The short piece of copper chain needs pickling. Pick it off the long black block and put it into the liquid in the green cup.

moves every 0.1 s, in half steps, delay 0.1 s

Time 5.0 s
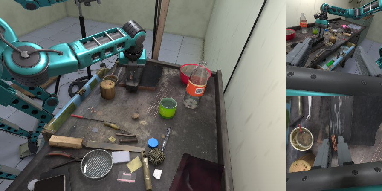C539 R494602408497593536600500508019e438557343 L436555495534507406406507466094e349564523

hold
R500502500500500500482
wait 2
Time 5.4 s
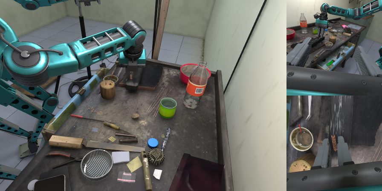C539 R494602408497593536600500508013e438557343 L436555495534507406406507466094e349564523

hold
hold
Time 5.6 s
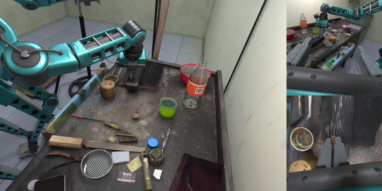C539 R494602408497593536600500508007e438557343 L436555495534507406406507466094e349564523

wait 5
R500494500
R503482497500500497500
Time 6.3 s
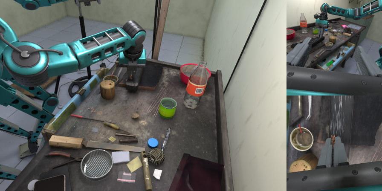C539 R494602408497593536600500508007e438556343 L436555495534507406406507466094e349564523

R512468489497502492500
R523462478494504486500
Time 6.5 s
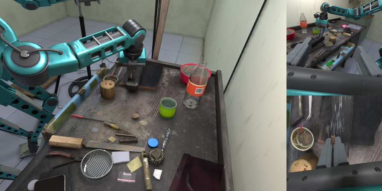C539 R494601407498593536600499508007e438556342 L436555495534507406406507466094e349564523

R535462464488504478500
R546468452482504473500
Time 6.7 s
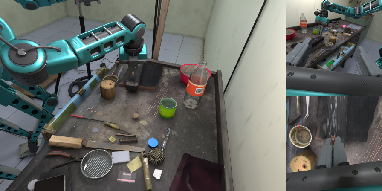C539 R498595404505594533599492507007e438553339 L436555495534507406406507466094e349564523

R550476448479506470500
R554482443476506473500
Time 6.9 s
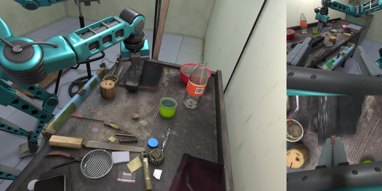C539 R503592399517595526598481506007e438550337 L436555495534507406406507466094e349564523

R559488435473506479500
R564494426472504483500
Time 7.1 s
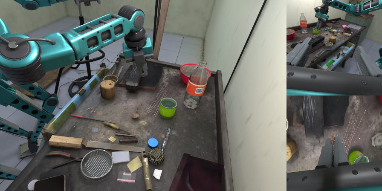C539 R509590392526595516596472506007e439548336 L436555495534507406406507466094e349564523

R567502420477504496500
R564510420484502509500
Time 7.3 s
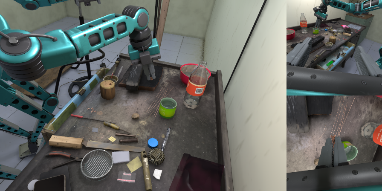C539 R517590384532595506594468508007e441546338 L436555495534507406406507466094e349564523

R553518435490502518500
R538524451495500517500
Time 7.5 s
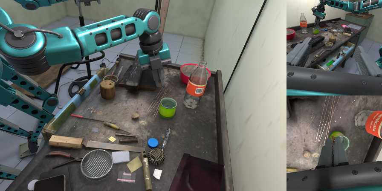C539 R524591376526596501596474508007e445544343 L436555495534507406406507466094e349564523

R522526469499500513500
R512524484500500508500
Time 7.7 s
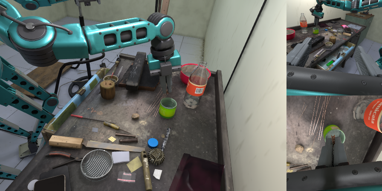C539 R528594371520598500598480508007e447542348 L436555495534507406406507466094e349564523

R505516494
hold
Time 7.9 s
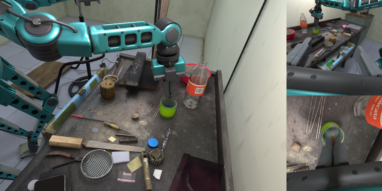C539 R529597369518598500598482508007e448542350 L436555495534507406406507466094e349564523

hold
hold
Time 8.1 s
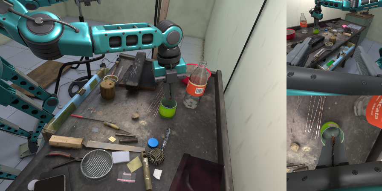C539 R529597369518598500598482508007e448542350 L436555495534507406406507466094e349564523

R500506500
R500516500
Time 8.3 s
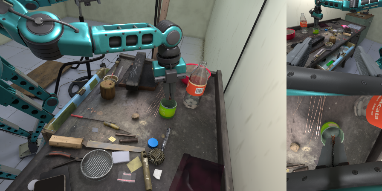C539 R529597369518598500598482508007e448542350 L436555495534507406406507466094e349564523

R500526503
R501530501
